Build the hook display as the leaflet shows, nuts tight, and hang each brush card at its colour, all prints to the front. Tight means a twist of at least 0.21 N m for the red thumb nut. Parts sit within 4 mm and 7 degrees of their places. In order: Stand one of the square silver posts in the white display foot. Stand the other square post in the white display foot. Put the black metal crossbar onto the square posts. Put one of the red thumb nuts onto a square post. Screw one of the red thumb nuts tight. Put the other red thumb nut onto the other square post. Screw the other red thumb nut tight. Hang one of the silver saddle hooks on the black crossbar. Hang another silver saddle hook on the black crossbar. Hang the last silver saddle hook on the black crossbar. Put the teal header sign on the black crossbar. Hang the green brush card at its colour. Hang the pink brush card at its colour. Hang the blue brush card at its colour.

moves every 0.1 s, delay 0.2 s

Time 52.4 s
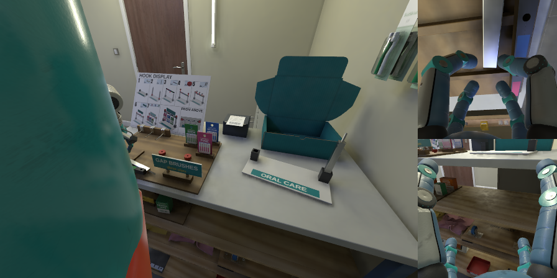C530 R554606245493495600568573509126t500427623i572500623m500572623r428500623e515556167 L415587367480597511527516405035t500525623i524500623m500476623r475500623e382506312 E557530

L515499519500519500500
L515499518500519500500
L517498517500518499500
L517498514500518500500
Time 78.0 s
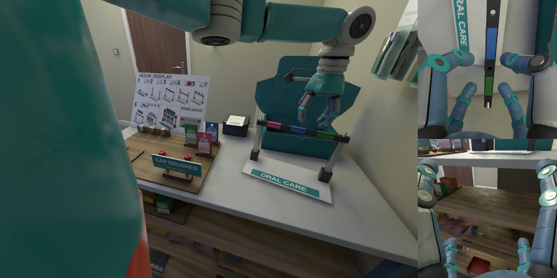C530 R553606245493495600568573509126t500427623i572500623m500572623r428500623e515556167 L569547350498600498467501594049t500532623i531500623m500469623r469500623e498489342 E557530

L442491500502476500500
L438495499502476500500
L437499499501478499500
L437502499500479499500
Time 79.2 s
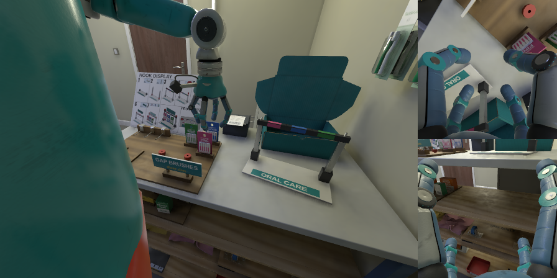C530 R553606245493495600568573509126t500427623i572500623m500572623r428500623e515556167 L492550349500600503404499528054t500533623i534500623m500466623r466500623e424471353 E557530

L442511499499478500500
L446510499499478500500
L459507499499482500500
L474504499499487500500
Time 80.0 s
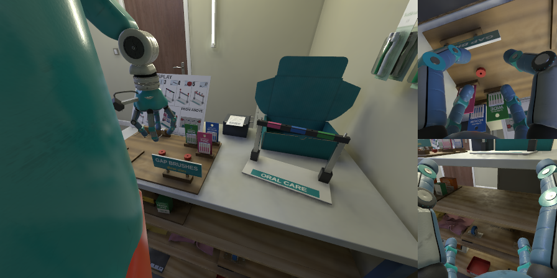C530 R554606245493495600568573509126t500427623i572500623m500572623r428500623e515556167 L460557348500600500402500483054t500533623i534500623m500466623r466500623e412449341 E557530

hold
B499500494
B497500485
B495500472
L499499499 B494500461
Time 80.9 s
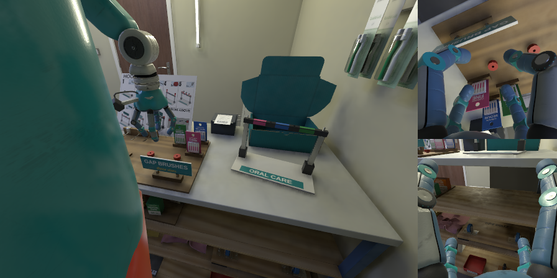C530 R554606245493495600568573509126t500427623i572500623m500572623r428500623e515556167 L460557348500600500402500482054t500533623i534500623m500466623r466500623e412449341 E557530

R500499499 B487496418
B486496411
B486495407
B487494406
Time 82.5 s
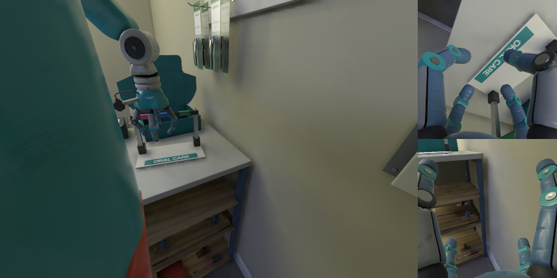C530 R553607244493495600568573509126t500427623i572500623m500572623r428500623e515556167 L460557348500600500401500483054t500533623i534500623m500466623r466500623e411449341 E557530

B488487533
B485488542
L499499500 B483488548
B482489555
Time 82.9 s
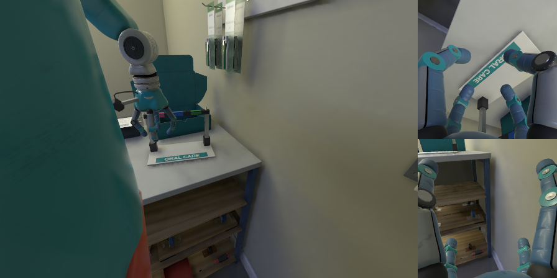C530 R553607245493495600568573509126t500427623i572500623m500572623r428500623e515556168 L460557348500600500402500482054t500533623i534500623m500466623r466500623e409449339 E557530

B480491558
B479493561
B479494565
L499499500 B479495566
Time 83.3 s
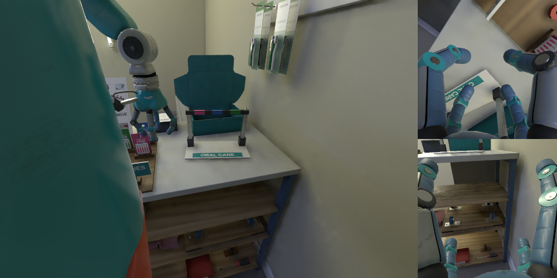C530 R553607245493495600568573509126t500427623i572500623m500572623r428500623e515556168 L459557348500600500402500482054t500533623i534500623m500466623r466500623e412449341 E557530

B480496565
R500499500 B482497561
B484498556
B487498550
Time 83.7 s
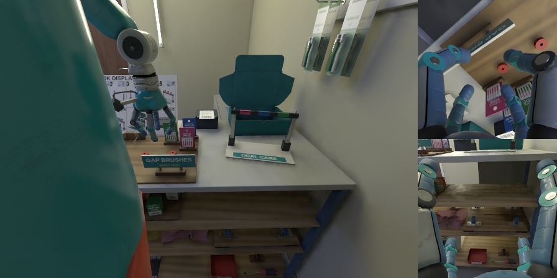C530 R553606245493495600568573509126t500427623i572500623m500572623r428500623e516556168 L459557348500600500402500482054t500533623i534500623m500466623r466500623e409449339 E557530

B490499538
L502499500 B493499530
R501499500 B496499518
B503500508
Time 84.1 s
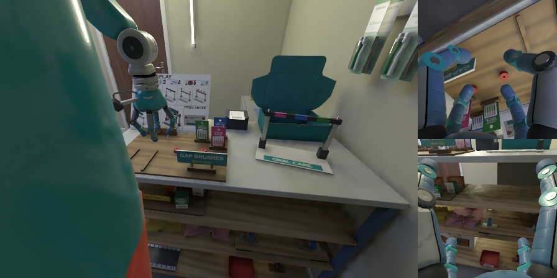C530 R553607245493495600568573509126t500427623i572500623m500572623r428500623e515556168 L459557348500600500402500482054t500533623i534500623m500466623r466500623e412449341 E557530

R501499499 L502499500 B514500504
B528500504
B541500507
B550501509
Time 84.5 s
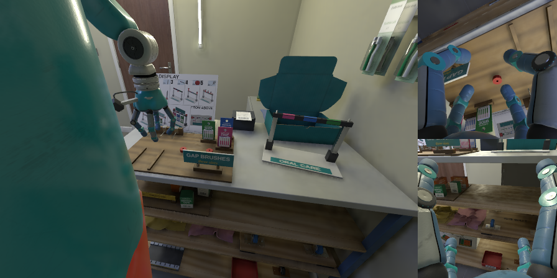C530 R554606245493495600568573509126t500427623i572500623m500572623r428500623e516556168 L460557348500600501402500482054t500533623i534500623m500466623r466500623e413449342 E557530

B555501509
B557502509
B554502509
B548502508
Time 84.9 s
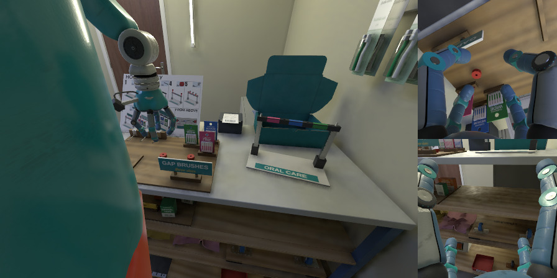C530 R554606245493495600568573509126t500427623i572500623m500572623r428500623e515556167 L460557348500600500402500482054t500533623i534500623m500466623r466500623e412449341 E557530

B538503507
B524503506
hold
hold
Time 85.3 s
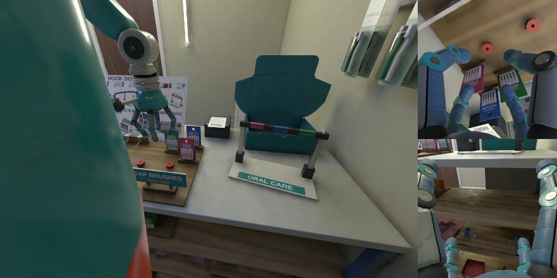C530 R553607244492495600567573509126t500427623i572500623m500572623r428500623e514556167 L460557348499600500402499482054t500533623i534500623m500466623r466500623e411449340 E557530

hold
L501499501
hold
hold
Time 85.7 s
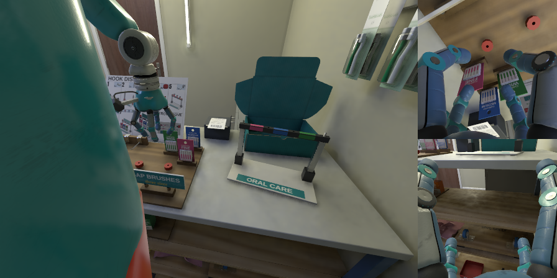C530 R554606245493495600568573509126t500427623i572500623m500572623r428500623e515556168 L460557348500600500402500482054t500533623i534500623m500466623r466500623e412449341 E557530

hold
hold
hold
hold
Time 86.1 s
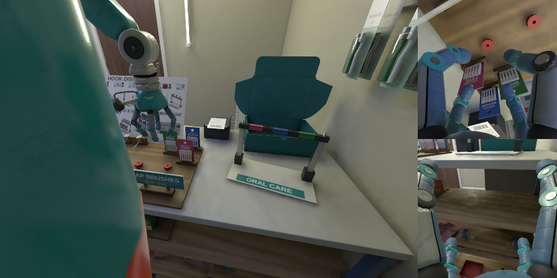C530 R554606245493495600568573509126t500427623i572500623m500572623r428500623e515556167 L460557348500600500402500482054t500533623i534500623m500466623r466500623e412449341 E557530

L499506501499503501500 B500500500
L498516502499507502500
L498529504499513502500
L497539504498518502500
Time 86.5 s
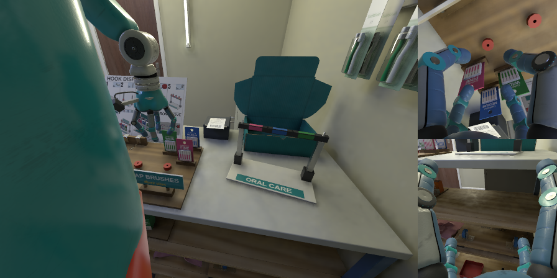C530 R554606245493495600568573509126t500427623i572500623m500572623r428500623e515556167 L460558349499600500401499484054t500533623i534500623m500466623r466500623e412451342 E557530

L496544504499519501500
L497542503500519499500
L498532502501515498500
L499521501501510498500
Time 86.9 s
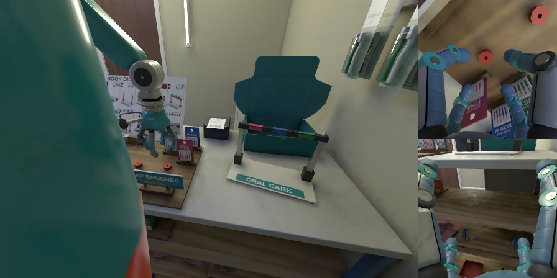C530 R554606245493495600568573509126t500427623i572500623m500572623r428500623e515556167 L458576350497600498401497511054t500533623i534500623m500466623r466500623e413469348 E557530

L499509500
L499501500500501499500
hold
hold
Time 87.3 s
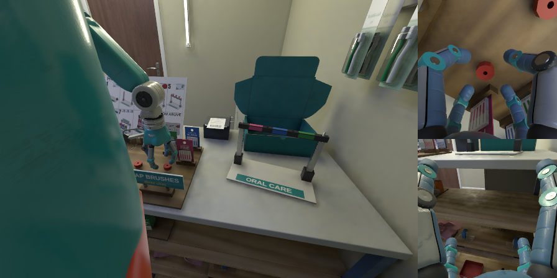C530 R553606245493495600568573509126t500427623i572500623m500572623r428500623e515556167 L458584351499600499403499524054t500533623i534500623m500466623r466500623e414474348 E557530

L501503499
L501508498500499500500
L500513497
L500515498
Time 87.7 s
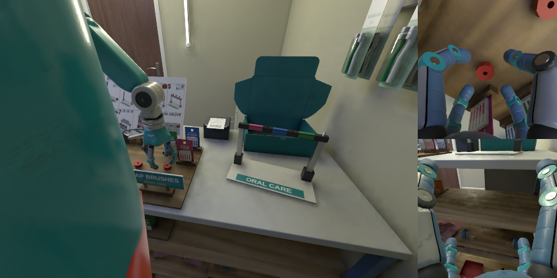C530 R553606245493495600568573509126t500427623i572500623m500572623r428500623e515556167 L458585351500600499403500524054t500533623i534500623m500466623r466500623e414476348 E557530

L500512499
L500507500
hold
L500500500
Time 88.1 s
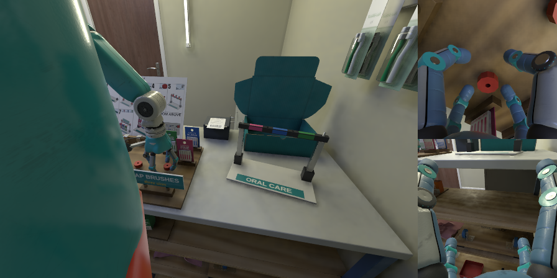C530 R554606245493495600568573509126t500427623i572500623m500572623r428500623e515556167 L458591350500600499403500523054t500533623i534500623m500466623r466500623e414480349 E557530

hold
hold
Lt500497500i496500500m500504500r504500500
Lt500490500i490500500m500510500r505500500
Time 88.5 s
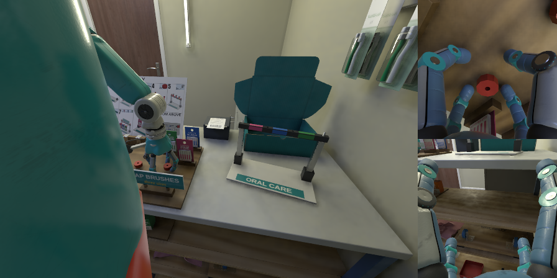C530 R554606245493495600568573509126t500427623i572500623m500572623r428500623e515556167 L458592350500600499403500523054t500533623i534500623m500466623r466500623e414481349 E557530

Lt500493500i493500500r505500500
Li495500500m500505500r505500500
Lt500498500i497500500m500503500r505500500
Li497500499m500504499r504500499
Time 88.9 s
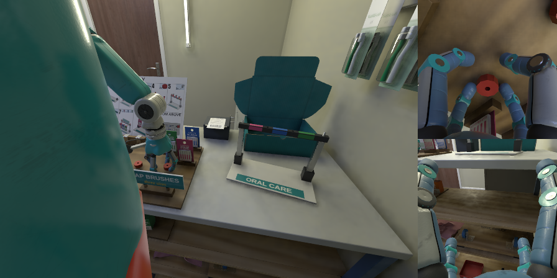C530 R554606245493495600568573509126t500427623i572500623m500572623r428500623e515556167 L458592350500600499403500523040t500526623i527500623m500473623r470500623e414481349 E557530

Lt500490496i485500494m500516493r516500494
Lt500482491i474500486m500528485r527500486
Lt500482490i474500485m500529483r529500484
L498499501t500492496i488500493m500523488r524500487
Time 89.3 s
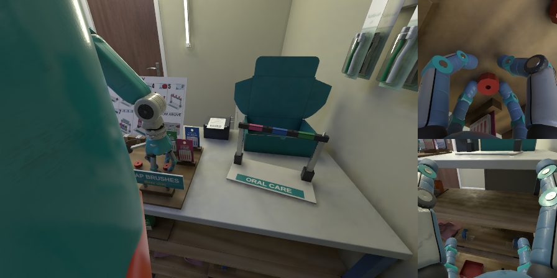C530 R554606245493495600568573509126t500427623i572500623m500572623r428500623e515556167 L459592350500600499403500523029t500520621i518500620m500478622r475500623e414481349 E557530

L495498501t500515508i519500510m500495503r502500501
L491498502t500519510i523500511m500494504r503500501
L489498502t500517508i524500510m500494503
L490498502t500505501i508500502m500497501r505500499
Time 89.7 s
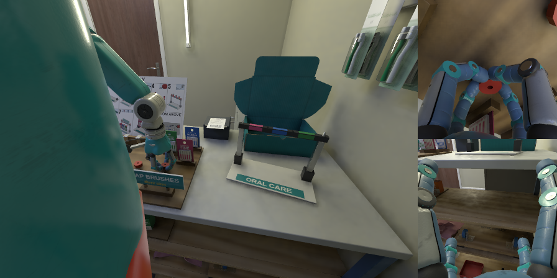C530 R554606245493495600568573509126t500427623i572500623m500572623r428500623e515556167 L457592351500600499403500523025t500516620i513500619m500478622r473500623e414480348 E557530

L494499501t500498499i499500499r504500499
L497499501i495500498m500501499r504500499
Lm500502499
Lm500503499
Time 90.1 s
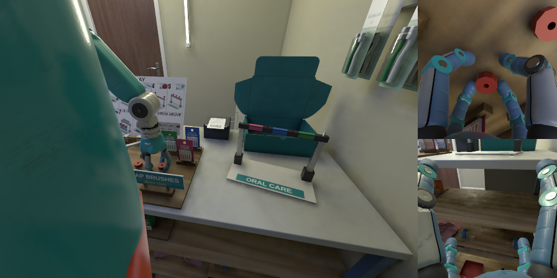C530 R554606245493495600568573509126t500427623i572500623m500572623r428500623e515556167 L454592351500600499403500523039t500525624i526500624m500472625r476500623e413478348 E557530

Lm500504499
Lt500504500i503500500m500501499r498500500
Lt500510500i510500500m500494499r490500500
Lm500492499r489500500
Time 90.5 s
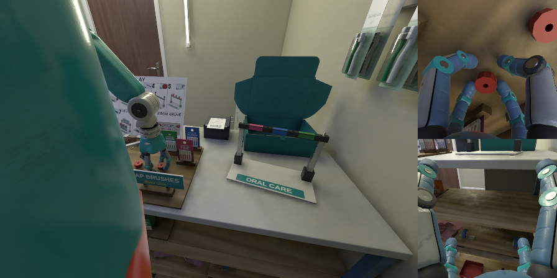C530 R554606245493495600568573509126t500427623i572500623m500572623r428500623e515556167 L454592351500600499403500523038t500524624i524500623m500472624r477500623e413478348 E557530

Li507500500m500493499r491500499
Lm500497500r496500500
Lr499500500
L501499500
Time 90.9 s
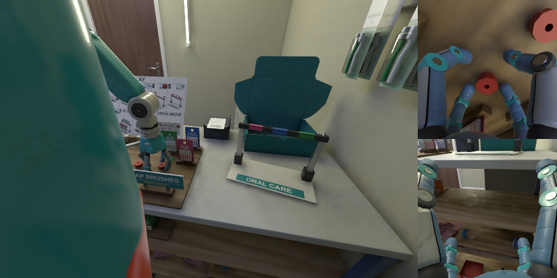C530 R554606245493495600568573509126t500427623i572500623m500572623r428500623e515556167 L454591352500600499403500523053t500533624i533500623m500467623r467500623e413478348 E557530

L504499502500500499500
L507499504
L508500505
L508500504
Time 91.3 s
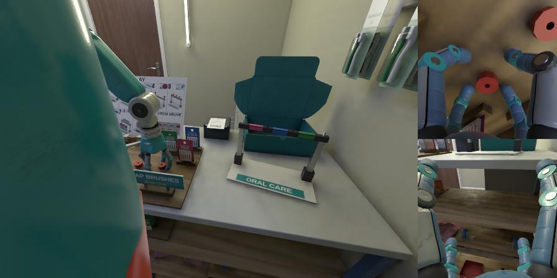C530 R554606245493495600568573509126t500427623i572500623m500572623r428500623e515556167 L454592352500600499403501523055t500534624i534500623m500466623r466500623e413478348 E557530

L505499502
hold
hold
Lt500495500i495500500m500504500r504500500
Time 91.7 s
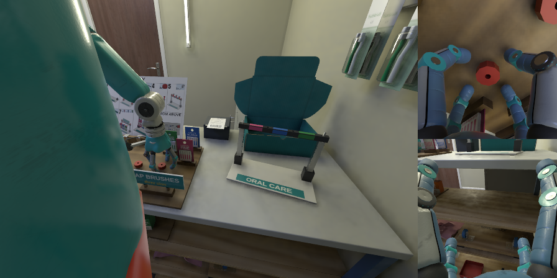C530 R554606245493495600568573509126t500427623i572500623m500572623r428500623e515556167 L457592354501600499403501523055t500534624i534500623m500466623r466500623e414480349 E557530

Lt500487500i488500500m500512500r512500500
Lt500487500i488500500m500512500r512500500
Lt500487500i487500500m500513500r513500500
Lt500494500i494500500m500506500r506500500
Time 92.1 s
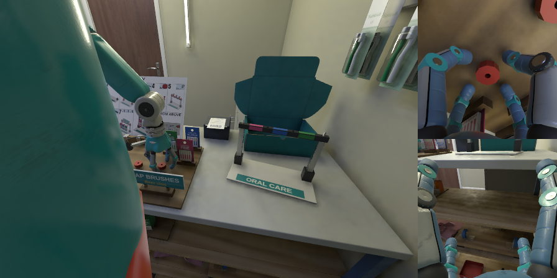C530 R554606245493495600568573509126t500427623i572500623m500572623r428500623e515556167 L458592354501600499403501523046t500529624i530500623m500469623r470500623e414480349 E557530

L500499500t500496500i494500500m500506500r506500500
Lt500495497i494500497m500506497r506500497
Lt500489494i485500492m500515492r514500493
Lt500486492i481500489m500519489r517500490
